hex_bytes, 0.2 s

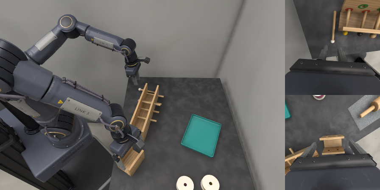R -70 672 278, 17 98 -13, -57 -1 -82, 110. L -64 715 734, 13 99 -4, -29 0 -96, 32. Camera 794, -3 75 66, 100 4 0

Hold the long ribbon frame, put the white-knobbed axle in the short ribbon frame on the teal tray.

7FF7FA89C81380E80400E7F78008E5800800800B46
